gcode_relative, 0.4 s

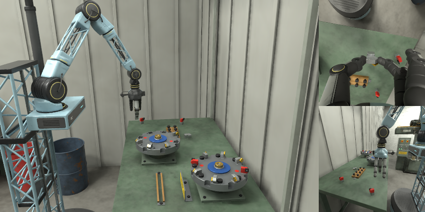R 480 371 988, 0 1 -100, -14 99 1, 26, tips 0 -25 175, 30 100 174, 0 24 177, -30 101 174. Base. Camera 631 -1371 1595, 0 95 -31, 100 -1 -3

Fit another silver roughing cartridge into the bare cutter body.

G91 G1 X29.0 Y-81.3 Z29.5 A-0.2 B0.2 C4.6 S11.5
M100 (index) 0.0 -1.2 0.5
